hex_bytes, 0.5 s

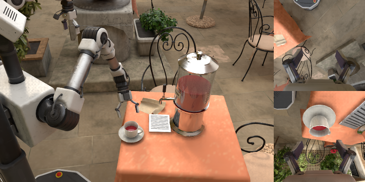R -38 951 1007, 22 82 -52, 92 0 39, 96. L -391 638 1412, 0 100 0, -80 0 61, 96. Camera 1082, 0 61 79, 100 -1 0

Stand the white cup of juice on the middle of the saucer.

77C8055D3800A4E7FC0128047FE7FE800800800000
